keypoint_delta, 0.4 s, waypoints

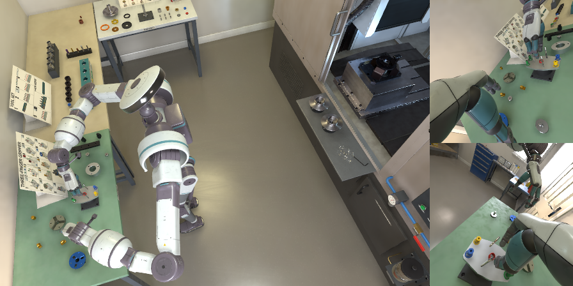R -874 1665 750, 0 100 -1, 29 -1 -96, 14, tips 21 34 153, 23 82 155, 9 54 90. L -780 1609 466, -1 100 0, 95 1 -31, 119, tips 21 14 152, 30 -130 154, 6 -130 154. Base. Camera 1805, -4 84 53, 100 5 0

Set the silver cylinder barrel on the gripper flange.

R500459500500500505503500497t500500500i500500500m500500503 L500501500501500501501500501 B500500500
